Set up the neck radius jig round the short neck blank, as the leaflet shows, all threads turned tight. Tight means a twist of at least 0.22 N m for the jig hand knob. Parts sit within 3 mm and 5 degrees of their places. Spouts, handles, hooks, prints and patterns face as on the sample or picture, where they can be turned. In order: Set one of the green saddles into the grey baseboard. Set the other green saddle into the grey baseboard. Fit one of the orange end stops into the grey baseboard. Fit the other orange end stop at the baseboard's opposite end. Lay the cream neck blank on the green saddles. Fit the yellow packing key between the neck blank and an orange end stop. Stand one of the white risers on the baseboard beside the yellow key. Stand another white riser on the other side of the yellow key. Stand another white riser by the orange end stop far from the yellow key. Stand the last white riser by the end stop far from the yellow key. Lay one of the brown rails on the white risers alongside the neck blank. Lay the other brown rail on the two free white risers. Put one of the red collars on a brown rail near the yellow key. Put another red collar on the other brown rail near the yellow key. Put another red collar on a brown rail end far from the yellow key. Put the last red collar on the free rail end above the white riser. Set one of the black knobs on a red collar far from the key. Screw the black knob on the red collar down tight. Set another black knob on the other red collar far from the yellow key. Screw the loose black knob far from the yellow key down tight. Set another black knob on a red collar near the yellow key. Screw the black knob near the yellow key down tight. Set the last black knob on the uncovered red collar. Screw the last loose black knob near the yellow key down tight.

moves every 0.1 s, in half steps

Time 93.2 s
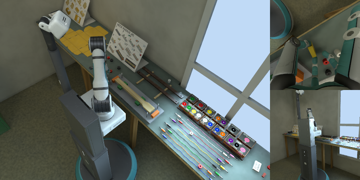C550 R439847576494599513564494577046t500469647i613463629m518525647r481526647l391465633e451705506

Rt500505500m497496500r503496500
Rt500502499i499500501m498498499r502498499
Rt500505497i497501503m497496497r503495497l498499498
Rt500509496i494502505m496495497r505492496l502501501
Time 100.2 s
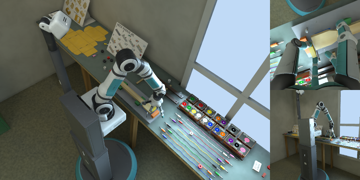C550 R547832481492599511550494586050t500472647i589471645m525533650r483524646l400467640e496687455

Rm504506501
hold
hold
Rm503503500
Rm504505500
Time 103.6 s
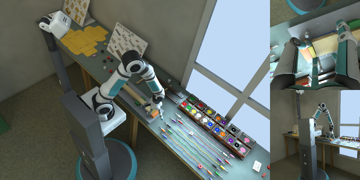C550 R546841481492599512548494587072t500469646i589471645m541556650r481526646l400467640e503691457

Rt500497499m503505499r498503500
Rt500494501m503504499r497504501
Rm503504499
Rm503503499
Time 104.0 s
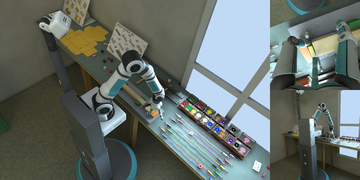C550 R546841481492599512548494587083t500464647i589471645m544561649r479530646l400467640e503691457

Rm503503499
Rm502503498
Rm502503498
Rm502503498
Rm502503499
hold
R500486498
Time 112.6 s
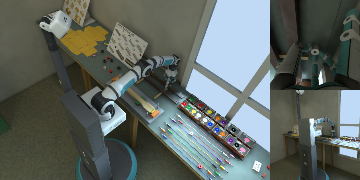C550 R590850567500600500600500492021t500482646i607465635m511515645r489515646l392465634e522748502

R499470496i497501502l506502505
R499446496i496501503
R499424492500502500500l505502504
R492410481500504500500i496501503r501498499l502501501
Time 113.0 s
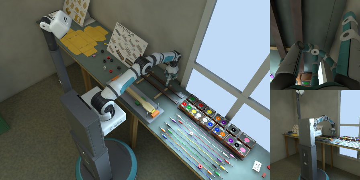C550 R590837567500600500600500491021t500482646i603466637m511515645r489515646l398467638e521740501

R485410464500506500500
R477422443500506500500l501500500
R470444424500508502500l503501502
R463466411500510502500
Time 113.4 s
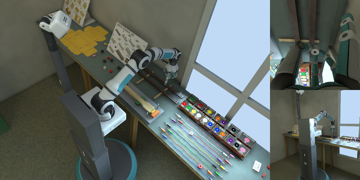C550 R584823553500600501599500485021t500482646i601467639m511515645r489515646l400468639e515719493

R462484405498510500500
R462494405498510500500
R462498403500510502500
R460498404500508502500
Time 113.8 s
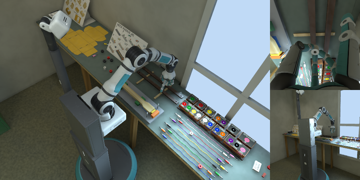C550 R575822532500600501597500478021t500482646i601467639m511515645r489515646l402468640e509704481

R460498404498508500500
R460498404498510500500
R460498404498510500500
R462500403500508500500
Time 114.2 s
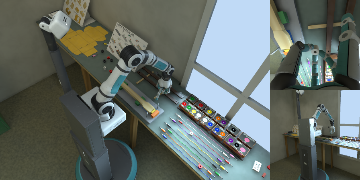C550 R566822511500600500596500471021t500482646i601467639m511515645r489515646l402468640e502694470

R462500405500506502500
R464502413498506502500
R470504426m499499500l501500500
R479508449
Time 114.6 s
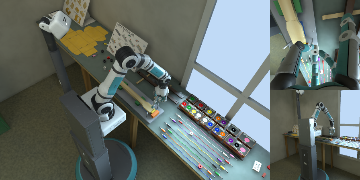C550 R559823494500600500595500468021t500482646i601467639m511515646r489515646l402468641e496688461

R489512474
R496516491
R499518496
R498512498
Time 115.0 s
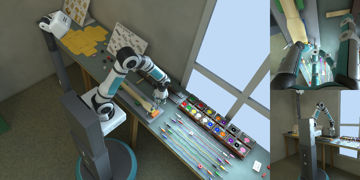C550 R558826492500600500595500468021t500482646i601467639m511515646r489515646l403468640e497688461

R498504498
hold
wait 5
R500504498
R500508500
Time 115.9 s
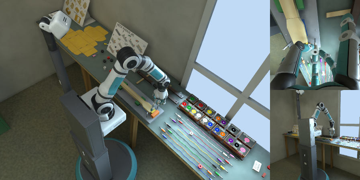C550 R558827492500600500595500468021t500482646i601467639m511515646r489515646l403468640e498689461

R498510500
R498510498
R498510498
R500510498
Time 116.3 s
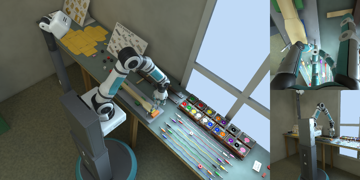C550 R558830492500600500595500468021t500482646i601467639m511515646r489515646l403468640e499690462

R500506498
Rm498498499
hold
hold
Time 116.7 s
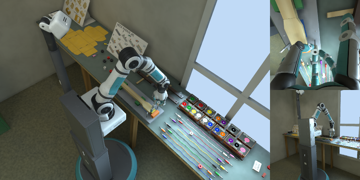C550 R558831492500600500595500468021t500482646i601467639m511515646r489515646l403468640e500690463

R500518498l499500500
R500540498t500502499i501500499m499499500r500499500l498499499
R500554498l497499498
R498558498t500501500i502499498l496499497
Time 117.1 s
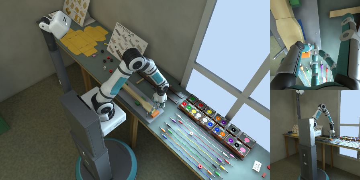C550 R558839492499600500595501468021t500482646i601467639m511515647r489516646l401468640e505694465

R498548498i503499498l495499497
R500530498i503499498m500499499l496499497
R500514498i503499498l496499498
Rr501499500l498499498
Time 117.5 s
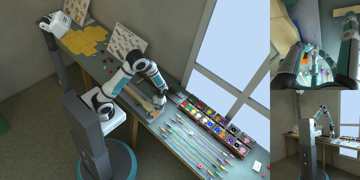C550 R558846492499600500595500468021t500482646i604466636m511515646r488515646l395466636e509698467

Rt500501499i502499498
Rl497499497
hold
hold
Rt500501500m500500501l498499498
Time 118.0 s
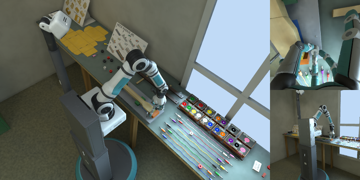C550 R558846492500600500595500468021t500482646i606465635m511515646r489516647l395466636e509698468

Rt500500501i499500501m500501500r500501500l501500501
Rt500499500
Rm501501500r499501500
Rt500498500m501501500r499501500
Rt500498500m501501500
Rt500496500m502503500r497503500
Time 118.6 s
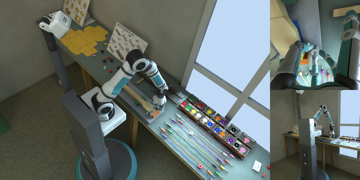C550 R558847492500600500595500468025t500480646i605465636m512517646r488517647l396466637e509698468

hold
hold
hold
R500488498
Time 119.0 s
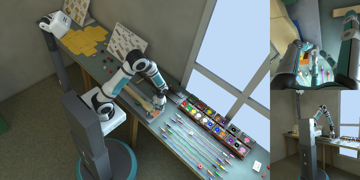C550 R558847492500600500595500468031t500477646i605465636m513519646r486519647l396466637e509698468

R500470498
R498446498t500499500i503499498r500501500l497499497
R498424498i505499496m501501500l494498495
R508414490i506499495l493498494
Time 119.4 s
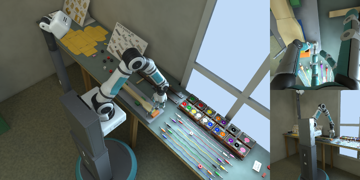C550 R558838492500600500595500468032t500476646i607465634m514519646r485520647l396466637e502692464

R526420473500498500500i504499496l493498494
R547440457500496500500
R565466443500494500500i504499496l496499496
R573486434500494500500i502499498
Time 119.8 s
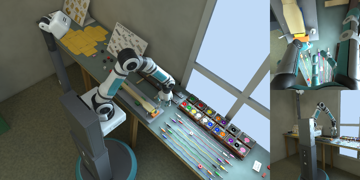C550 R568822483500600500596500470033t500476646i609465633m514520646r485520647l390464632e499689458

R577494429500494500500l496499496
R577496429500494500500l497499498
R575498431498492498500i504499496
R573500432498492498500l497499497
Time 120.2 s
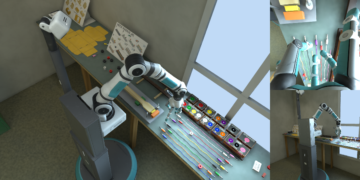C550 R585822468500600500597500476033t500476646i608465633m514520646r485520647l389464631e509693452

R573500432500494500500
R575500433500494500500i502499498
R575502433500494498500
R569516435
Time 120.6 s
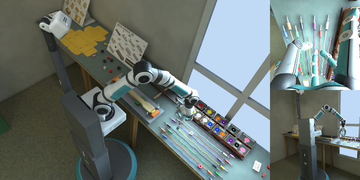C550 R600822455499600500598501480033t500476646i608465633m514520646r485520647l387463629e519701447

R564536440i504499496
R552556452
R533572470
R516570485
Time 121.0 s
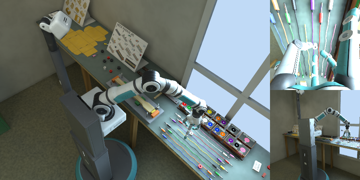C550 R614834442499600501598501481033t500476646i609465633m514520646r485520647l387463629e530713442

R505554495500498498500
R500530498
R496510499
hold
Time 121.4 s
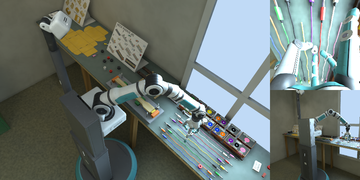C550 R615843441500600501598500482033t500476646i608465633m514520646r485520647l387463629e533718442

hold
hold
hold
hold
R498498500
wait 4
R496498501
R496498503
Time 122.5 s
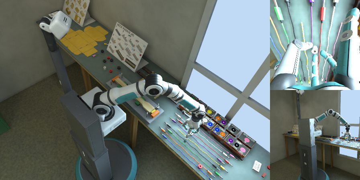C550 R615843441500600500598500482033t500476646i608465633m514520646r485520647l387463629e533718442

hold
hold
hold
R506500489
R514506479
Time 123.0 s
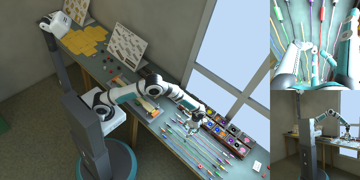C550 R615843441500600500598500482033t500476646i608465633m514520646r485520647l387463629e534719441

R514520479
R511530484
R504530491
R500524498
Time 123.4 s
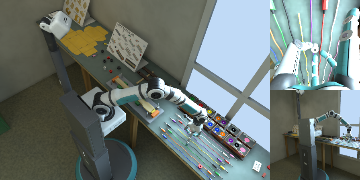C550 R618849437500600501598500482033t500476646i608465633m514520646r485520647l387463629e537724440

R496512501
hold
hold
R498498500
hold
